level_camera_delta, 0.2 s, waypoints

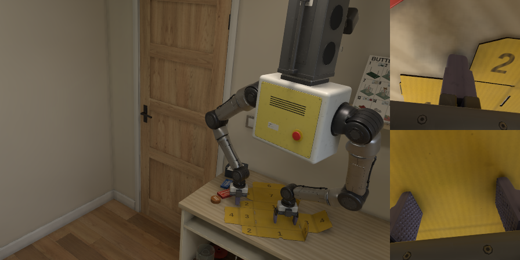R 528 1061 1424, 0 100 0, 100 0 -8, 89. L 296 1054 1566, 0 100 0, 100 0 -8, 0. Base. Camera 1076, 2 38 93, 100 -6 0

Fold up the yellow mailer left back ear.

R502509499500500500501 L505509500500500500501 B500500500
